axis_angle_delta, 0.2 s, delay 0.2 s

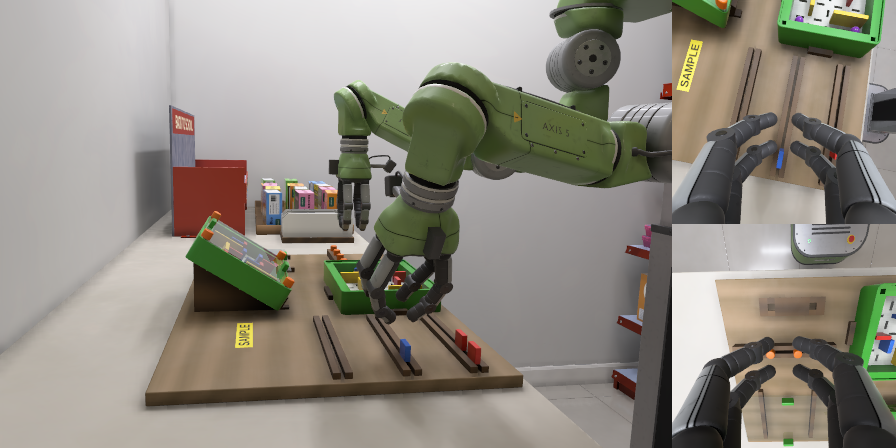R 528 -292 107, 0 0 -100, 0 100 0, 20, tips 18 -18 147, 18 18 147, -18 18 147, -18 -18 146. L 567 217 82, 7 -42 -90, -99 -16 0, 15, tips 18 16 147, 18 -16 146, -18 -16 147, -18 16 147. Base. Camera 749 858 277, -16 -98 -15, -99 16 2

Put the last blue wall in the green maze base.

right position: 0.0 0.0 0.0; thumb: 0.0 0.0 0.0; index: 0.0 0.0 0.0; middle: 0.0 0.0 0.0; ring: 0.0 0.0 0.0
left position: -0.4 2.5 -1.0; rotation: 0.03 -0.02 -1.00 9.3; gripper: 1.5; thumb: 0.0 0.0 0.0; index: 0.0 0.0 0.0; middle: 0.0 0.0 0.0; ring: 0.0 0.0 0.0
base: 0.0 0.0 0.0
